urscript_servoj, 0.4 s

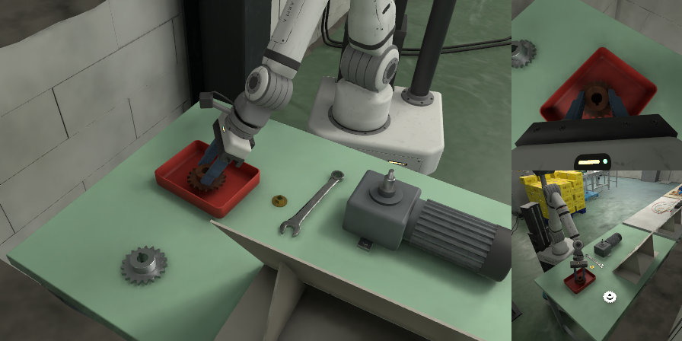R joints 27 14 130 -71 21 -78, 454 -288 38, 24 -51 -82, -90 -43 0, 43. Torso joints 401. Camera 1118 -13 686, -72 -18 -67, -26 97 1
servoj([0.4724, 0.2424, 2.2711, -1.2380, 0.3741, -1.3597])
rq_move(156)
set_torso([0.401])

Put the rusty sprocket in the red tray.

servoj([0.4714, 0.2684, 2.2818, -1.3285, 0.3649, -1.2619])
rq_move(179)
